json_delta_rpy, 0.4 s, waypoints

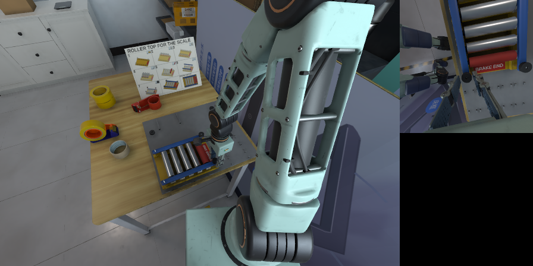R 327 42 85, 0 0 -100, 91 42 0, 37. Camera -6 131 734, 59 -3 -80, -6 -100 0

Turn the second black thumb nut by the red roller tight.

{"arm": {"position": {"x": 0.0, "y": 1.9, "z": 0.0}, "rotation": {"roll": 0.4, "pitch": -0.1, "yaw": 43.4}, "grip": 0.16}}
